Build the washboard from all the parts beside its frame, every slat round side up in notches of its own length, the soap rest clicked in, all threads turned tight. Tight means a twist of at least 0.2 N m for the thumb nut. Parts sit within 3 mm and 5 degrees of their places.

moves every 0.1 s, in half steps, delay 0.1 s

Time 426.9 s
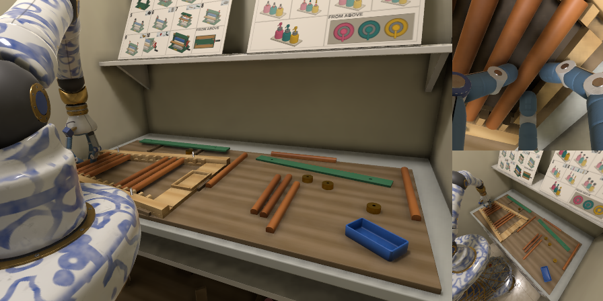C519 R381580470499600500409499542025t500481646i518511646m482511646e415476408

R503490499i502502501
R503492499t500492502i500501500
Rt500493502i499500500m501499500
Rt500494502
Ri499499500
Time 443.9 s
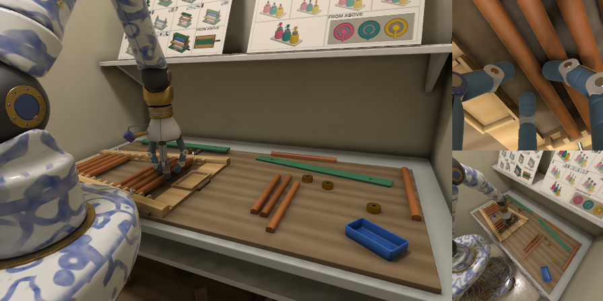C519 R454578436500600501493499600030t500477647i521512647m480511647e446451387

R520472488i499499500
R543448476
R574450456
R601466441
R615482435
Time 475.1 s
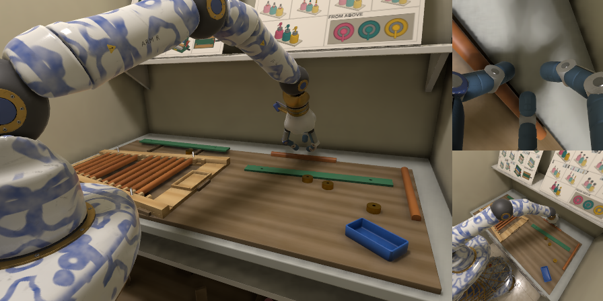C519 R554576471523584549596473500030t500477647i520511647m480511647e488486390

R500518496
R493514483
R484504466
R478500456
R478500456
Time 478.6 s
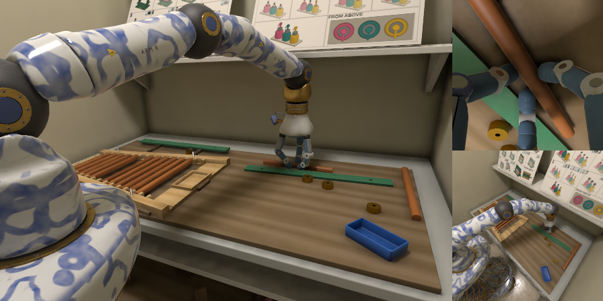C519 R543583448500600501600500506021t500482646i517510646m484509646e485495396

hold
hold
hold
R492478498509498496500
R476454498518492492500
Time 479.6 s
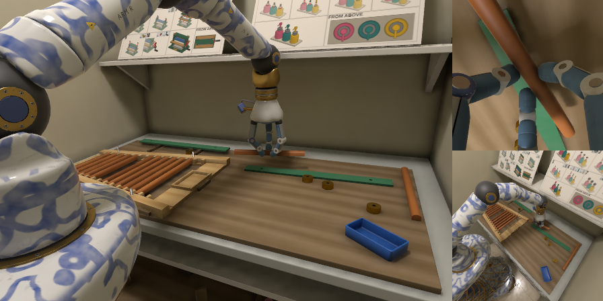C519 R520571449501600503594498534020t500483647i517510647m485508646e472472394

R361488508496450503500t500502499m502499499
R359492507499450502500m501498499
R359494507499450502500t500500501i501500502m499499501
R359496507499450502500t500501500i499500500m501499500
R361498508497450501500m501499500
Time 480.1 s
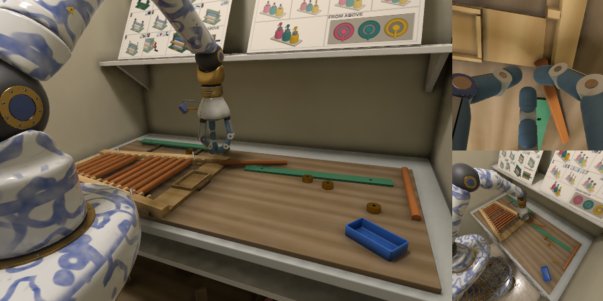C519 R483569450500600501569499572014t500485646i514508646m487508646e455458392

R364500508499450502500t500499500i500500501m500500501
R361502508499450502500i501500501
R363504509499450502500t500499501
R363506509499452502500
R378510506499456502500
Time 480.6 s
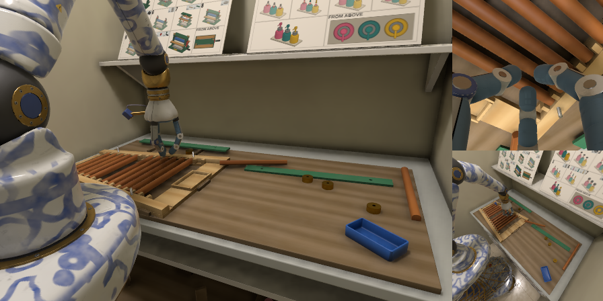C519 R442570452499600501525500597015t500484647i514508647m487508647e438453392

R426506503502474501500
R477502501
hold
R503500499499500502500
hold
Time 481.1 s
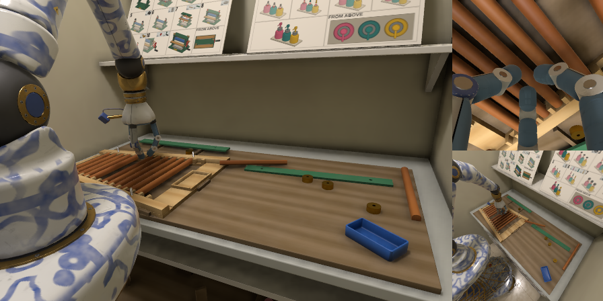C519 R433571453499600501514499599015t500485647i514508647m487508647e435453392

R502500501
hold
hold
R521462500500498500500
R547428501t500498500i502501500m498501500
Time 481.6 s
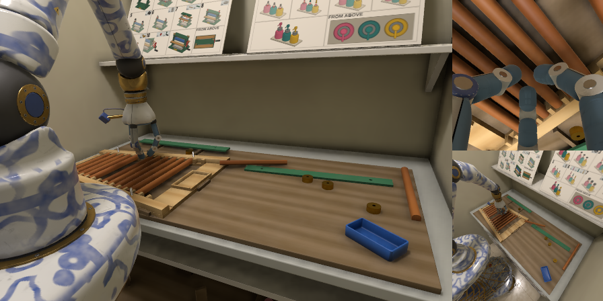C519 R433570453499600501513500599015t500485647i514508647m487508647e435454392

R585426503502496501500t500492500i506504500m493504500
R612446504502494501500i506504500
R630468505503492499500i505503500
R638484502504492500500
R640498503504492500500
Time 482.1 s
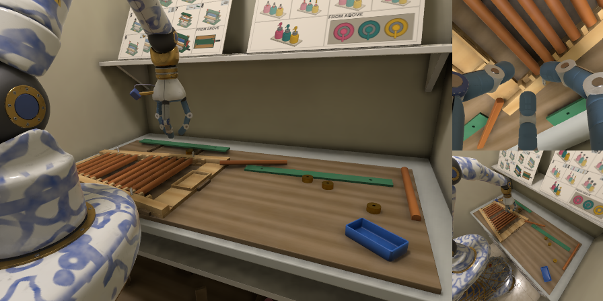C519 R460555454498600503508497600029t500477647i519511647m481511647e445449385

R637510504503492499500
R637520504503492499500
R634530505504492497500
R630546505505494498500
R617560502504494500500
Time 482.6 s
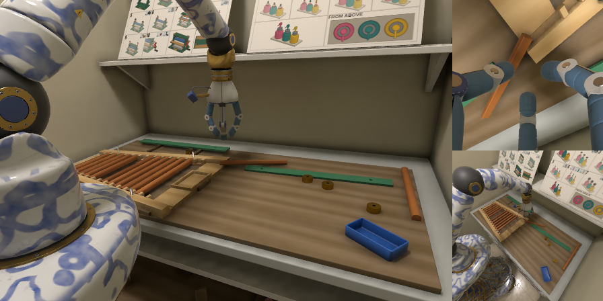C519 R496560456498600506501494600030t500477647i520512647m480512647e463458388

R590574501503494499500
R558576502
R527550501
hold
R500502500
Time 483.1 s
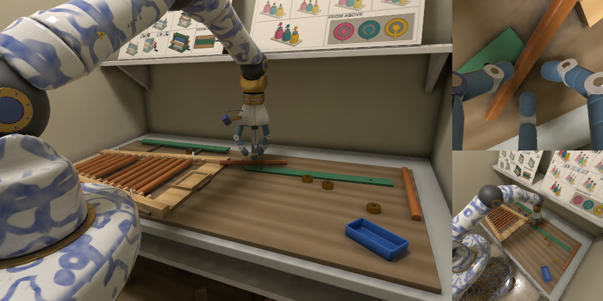C519 R513576456497600507498493600030t500477647i520512647m480512647e477474392

R497500501
R497502501
R497510501500498500500
R499520502497498501500
R501526503492498502500
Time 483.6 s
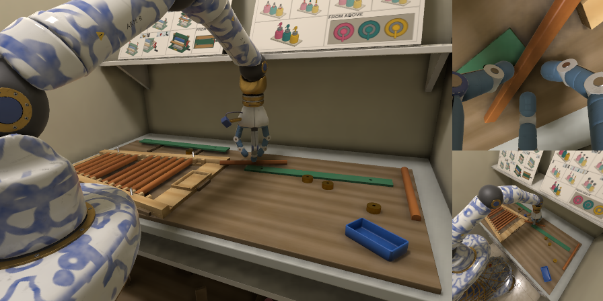C519 R513578456497600506497494600030t500477647i520512647m480512647e477475393

R501524503488498505500
R499514502
hold
hold
Rt500505500i495497500m505497500
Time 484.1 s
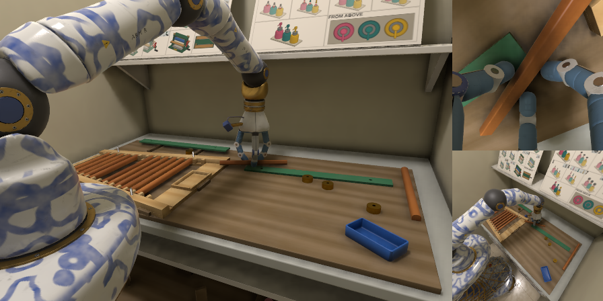C519 R513581456495600501496499600030t500477647i520512647m480512647e478480396

hold
Rt500505500m505497500
R500502500t500502499i498498499m502498499
Rt500503498i498498498m503497498
hold
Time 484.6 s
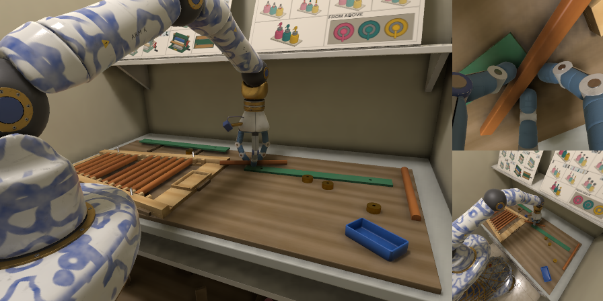C519 R513581456495600501496499600023t500479647i516510647m484510647e478480396

Rm501498499
hold
hold
R499478497506500497500
R498460492512496495500i500497500
R495466477504484497500
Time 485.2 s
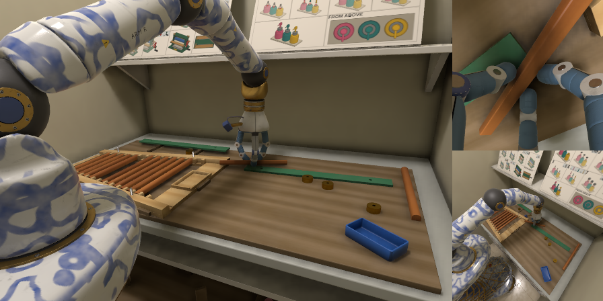C519 R513578456497600504496496600022t500479647i516510646m485510647e477475393

R491484463494474503500
R488498455492466502500
R487500449497462501500
R485500448501462498500
R486500447501464498500
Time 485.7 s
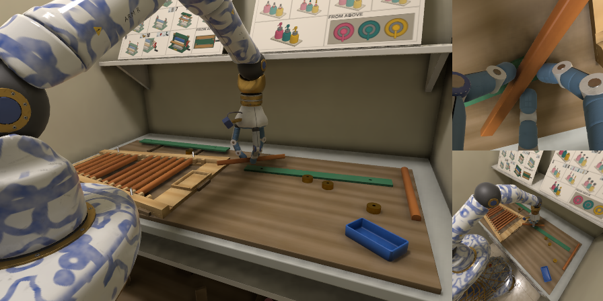C519 R510575445496600501469497595022t500479647i516509646m485510647e477467386

R484502446501462498500
R486502447501462498500
R487502449500464500500
R487502449498464499500t500504499m500497499
R486504447499462497500
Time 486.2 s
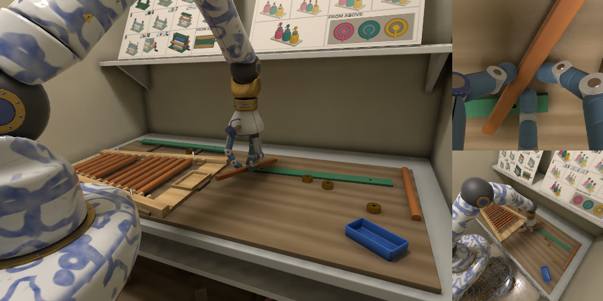C519 R507576433498600502441497581022t500480646i516509646m485510646e477460379

R486504447501462498500
R487504449501464498500
R487508449498464499500
R487512449498464499500
R487516452500466500500
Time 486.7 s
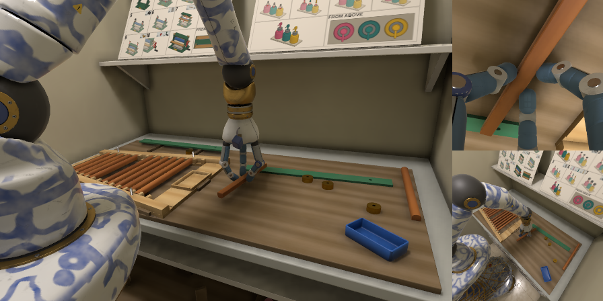C519 R503578419500600502417499556021t500480647i516509646m485509646e477455371

R493514471500480500500
R496514491
R500514500
R502512501t500502499i499499499m500499500
R500508500t500501500i500499500
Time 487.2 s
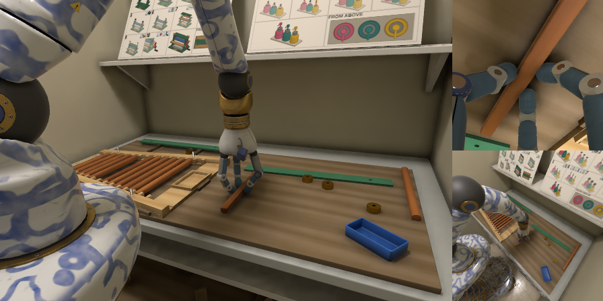C519 R502582412500600501409499542021t500480647i516509646m485509646e479455368

Rt500499500i501500500m499500500
Rt500499500i502501500m499501500
Rt500498500i503501500m498501500
Rt500497500i503502500m497502500
hold
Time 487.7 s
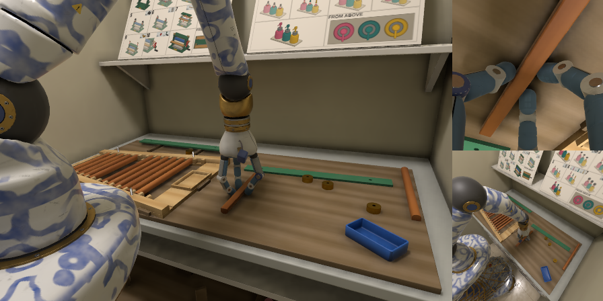C519 R502583412500600501410499543025t500478647i518510646m483510646e479455369

Rm498501500
Rt500498500
hold
hold
Rt500501500
Rt500501500
hold
hold
hold
R503500499
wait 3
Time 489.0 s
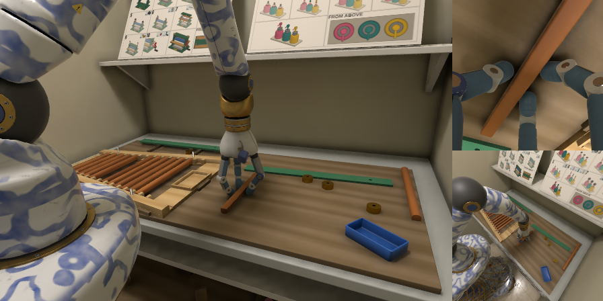C519 R502583412500600501410499543029t500476647i519511646m481511646e479455369

R500478500
R498460499t500499500
R498468499t500501500i501500500m499500500
Rt500501500
Rt500501500i501501500m499501500
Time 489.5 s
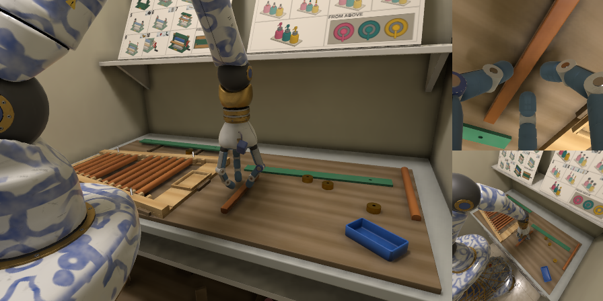C519 R502577412500600501410499543029t500476647i519511646m481511646e477452366

hold
R499500502498500495500t500503500i498499500m502499500
R494498506484500471500t500505500i496498500m503498500e448490549
R489496512473500449500m503498500e412492582
R488494514478500456500t500501500i499500500m501500500e427498567
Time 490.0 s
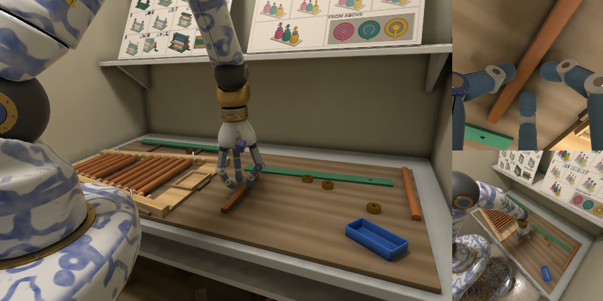C519 R502577413513599494410514542025t500480647i518510646m482510646e468451375

Rt500502499i497498499m503498499
Rt500501500i500499500m500499500
Rt500503499i497498499m502498499
hold
Rm502499499
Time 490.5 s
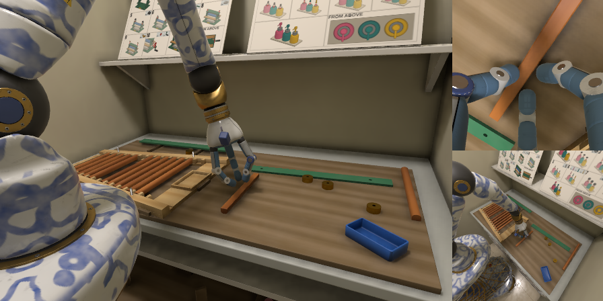C519 R501577414526596488414529541020t500483646i516509646m484509646e464451378

R500504500t500499500i500501500m500501500
R500514500t500501500i499500500m501500500
R498522499
R498526499t500501500
R498520499t500498501i501501501m499500501
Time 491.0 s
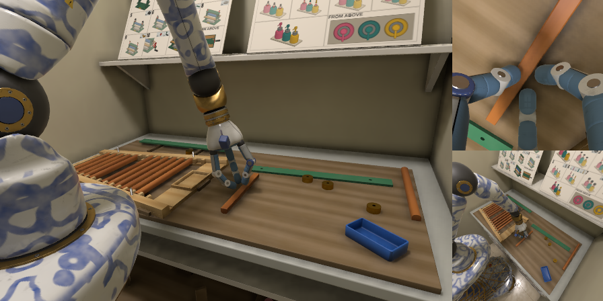C519 R501579414526596488414529541017t500484646i514508645m485509645e464453380

R500510500i502501501
R500502500t500498501
R505496498t500499501
R509492496
R509490496
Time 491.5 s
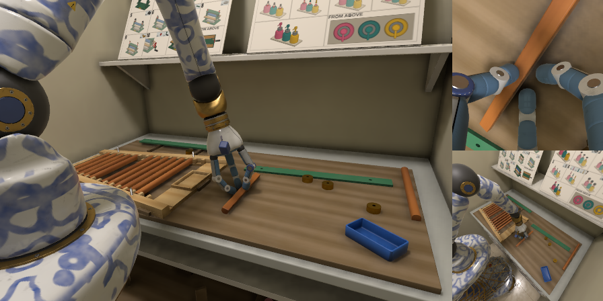C519 R502581413527596488414529541020t500482647i515509646m484509646e465454381

R509490496
R510492494t500500499
R512492495
R512494495
R512494495
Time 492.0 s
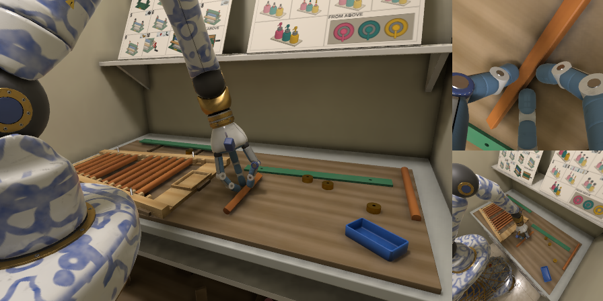C519 R504579412526596488414529541020t500482646i515509646m484509646e466453379

R513496493
R513498493
R513498493
R513498493
R513500493
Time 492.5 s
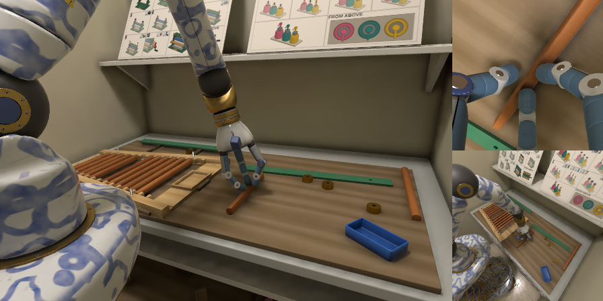C519 R507578411526596488414529541020t500482646i516509646m484509646e467453378

R509502496
hold
R501498498
R501490498m500501501
R500486500
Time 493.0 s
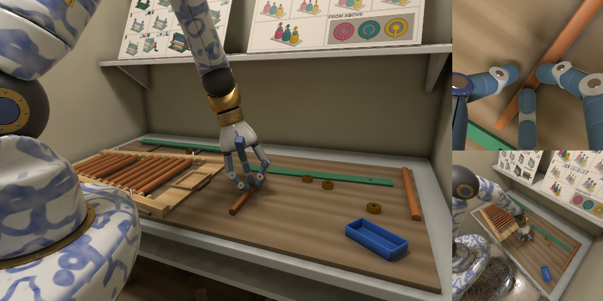C519 R509578410526596488414529541020t500482646i516509646m484509646e468453377

hold
R500498500
hold
Rm500499499
R502500496
R507500492
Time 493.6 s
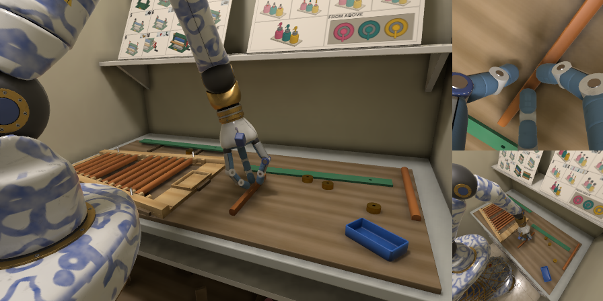C519 R509576410527596488414529541020t500482646i516509646m484509647e468452376

R508498489500502500500
hold
hold
hold
R501508498
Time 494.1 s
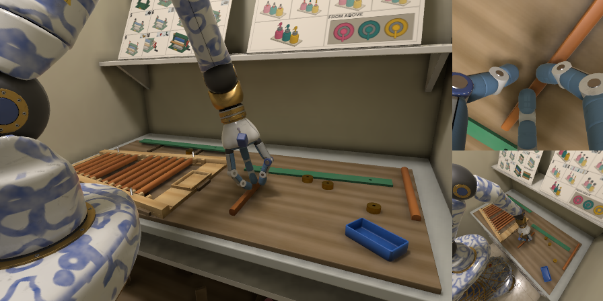C519 R510576408526596488414529542020t500482646i516509646m484509646e468451375

R501516498
hold
R500504500
R504502497501500498500
R510502494
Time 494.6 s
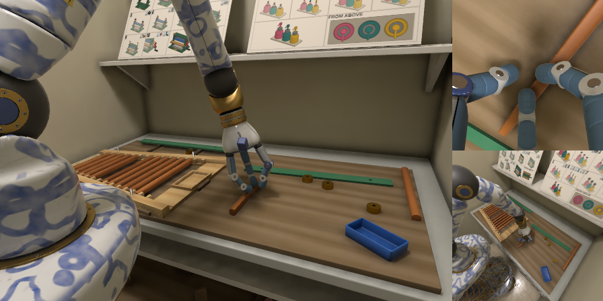C519 R511578408527596488414529542019t500482646i515508646m484508646e469452376

R513504493i500501501m500501501
R515504494
R512506495
R510508494
R506506497
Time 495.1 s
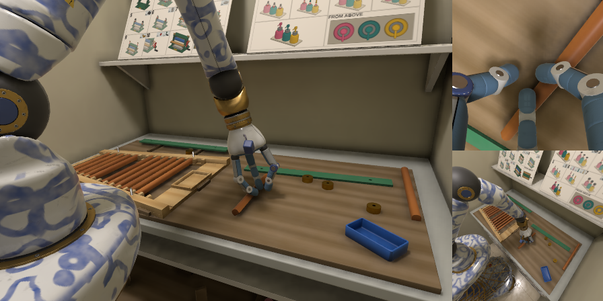C519 R514580406527596488414530542020t500482646i515509647m484509647e470454376

R503500499
R500484500
R498474499
R498480499
R500492500
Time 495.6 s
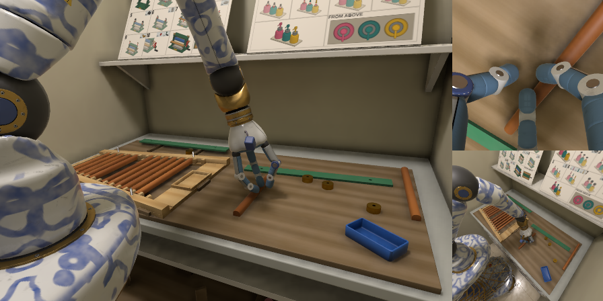C519 R514577406527595488414530542020t500482646i515509647m484509647e470452374

hold
hold
R499496502509528505500
R496494503520556509500t500497501i503501500m498502500
R496496503524570511500t500495501i505503500m496503500
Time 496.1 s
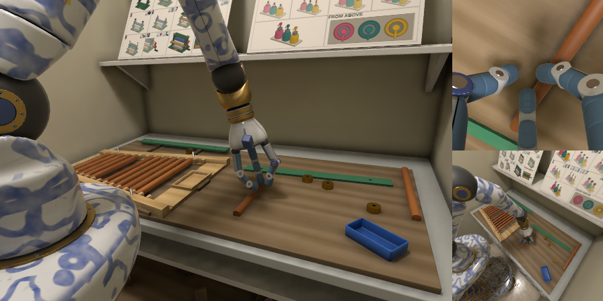C519 R514576406522597490423524560021t500481646i516509647m484509647e471451372

R495498504523572512500t500495500
R495502504520572513500i503502500
R495504502517572514500
R495508502515570515500
R495512504512564516500
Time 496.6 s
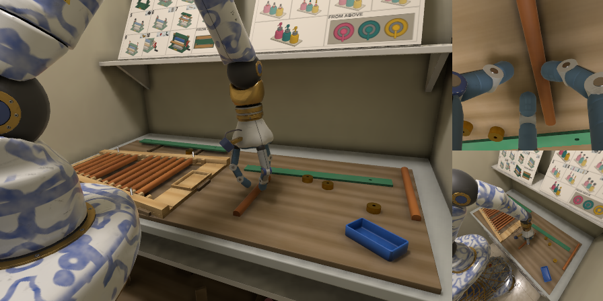C519 R512576407507600497470505595030t500476646i520512647m480512647e474452369

R498510504508540511500
hold
hold
R499510497500500500500
R500520496500502500500
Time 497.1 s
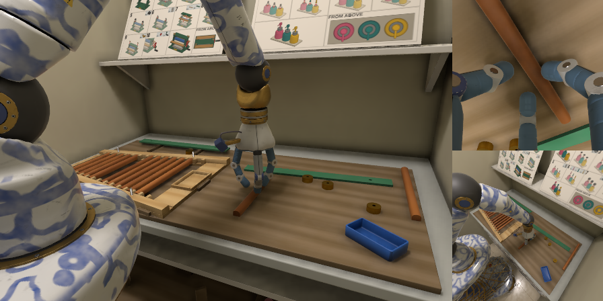C519 R511578408500600501494499600030t500476646i520512647m480512647e477453368

R501526498
R500524500
R500514500
hold
Rt500505500i496498500m504497500
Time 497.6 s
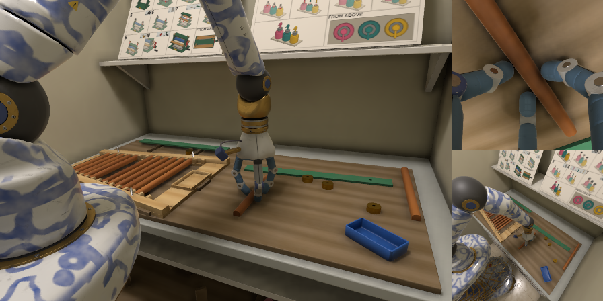C519 R512583408501600501495499600030t500476646i520512647m480512647e479456370

hold
Rm505497500
Rt500505500i496497500m505498500
Rt500501499i497498499m502499499
Rt500501499m502499498
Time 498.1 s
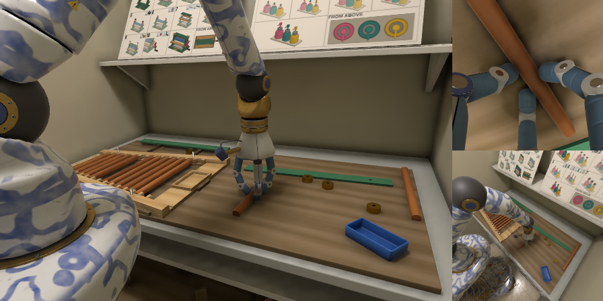C519 R511583408500600501494499600021t500482647i518510647m484509647e479456370

Rm502499498
Rm502500499
R501502498500500500500
Rm501501500
hold
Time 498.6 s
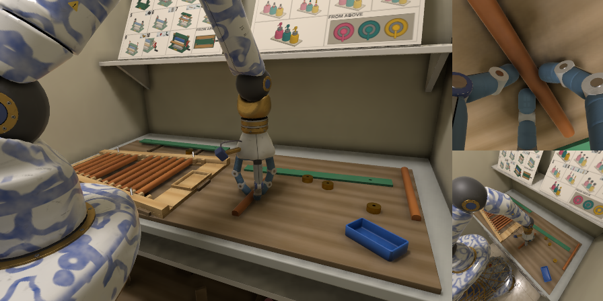C519 R511583408500600501495499600021t500482646i518510646m485508646e479456370

R500490500
R500466500
R482452508i497498499
R454452522
R431464535
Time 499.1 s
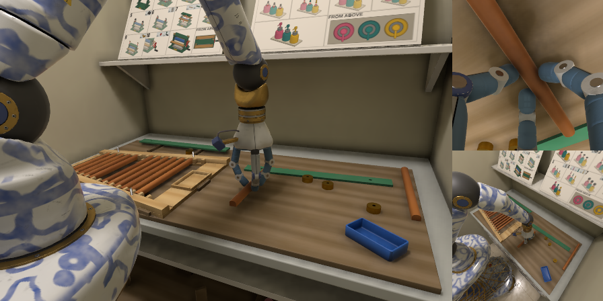C519 R509576409500600501495499600021t500482646i518510647m485508646e476453368

R419476540
R416488541
R418492542499498502500i497497498
R416494541
R416496541
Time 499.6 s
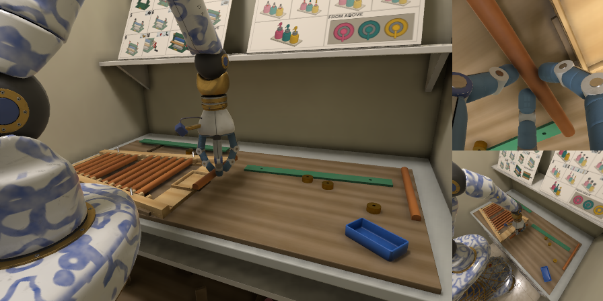C519 R488571419500600501494499600021t500482646i518510646m485508646e464447372

R416498541i497499499m502500500
R415498543
R416500541
R416500541
R416502541500498500500
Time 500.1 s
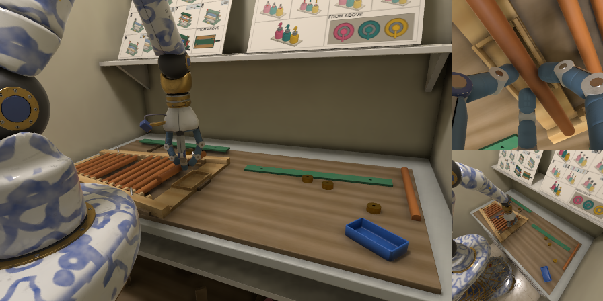C519 R463571431500600500494500600021t500482646i518510646m485508646e451447379

R416502541
R416504541
R418504542
R418506542
R416506541
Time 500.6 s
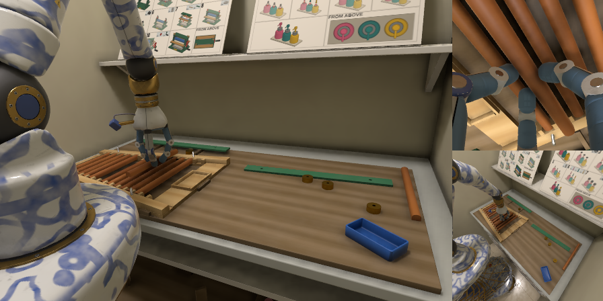C519 R442572441500600500493500600021t500482646i518510646m485508646e443449385

R416508541502498501500
R416510541
R422512539
R428516536
R447516526
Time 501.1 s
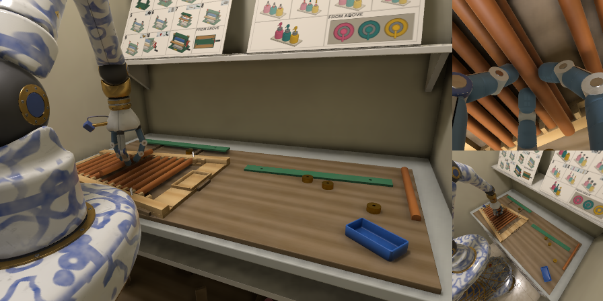C519 R419575452500600500492500600021t500482646i518510646m485508646e431456395

R475510512
hold
hold
hold
R501506498
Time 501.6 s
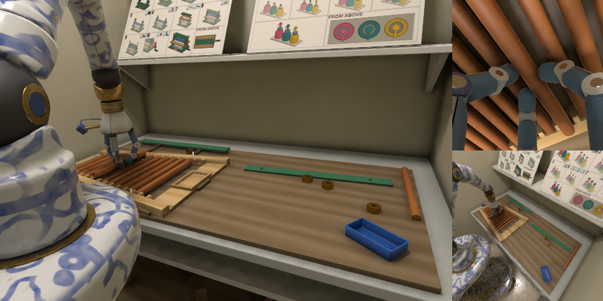C519 R415577453500600501492499600021t500482646i518510646m485508646e429458396

R501512498503498499500
R500516500
R500516500i498499499m501500499
Ri499500500m501500500
R503506499t500499500i501500500m499500500
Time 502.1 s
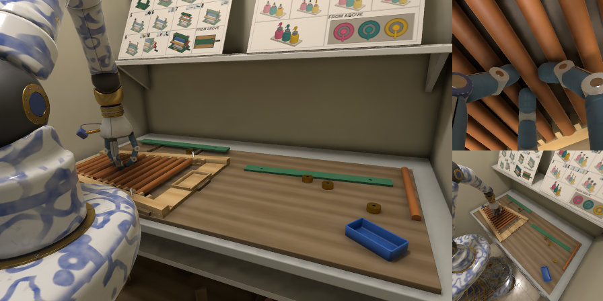C519 R415579453500600502491498600020t500483645i517510646m485508646e429459398

Rt500497500i502501500m498501500
Ri503501500m497501500
Rt500496501
Ri503502501
Rt500496502m496502502
R503502499t500495502i504502502
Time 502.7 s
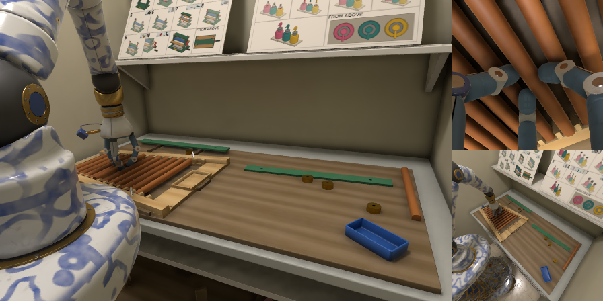C519 R415580453500600502491498600020t500482644i517510645m485508645e429459398

R503498499t500494502i504503502m495502502
R503494499t500494502i505503502m495502502
R504494497t500494502i505503502m495502502
hold
Rt500495502
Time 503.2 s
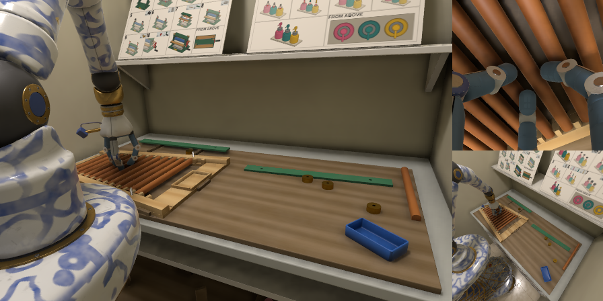C519 R415579453500600502491498600027t500480645i520512647m482510647e429458397

hold
R505496498t500494502m497500501
R522474494
R548450487t500494502m497500500
R585448478t500499500i498499499m498501499
R615460469t500502499m500501499
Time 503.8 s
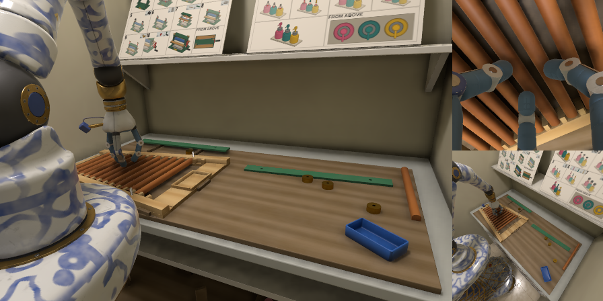C519 R420573452500600502491498600033t500474647i523513647m480510647e432455394

R630474466
R634480464
R634486464t500501500
R634490464498500499500
R633494465
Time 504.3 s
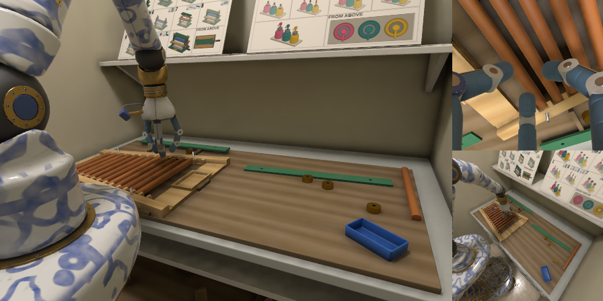C519 R457566443500600502491498600031t500476646i521512646m479511646e450448382

R635494466498500499500
R633496465
R633498465
R635500466
R636502465
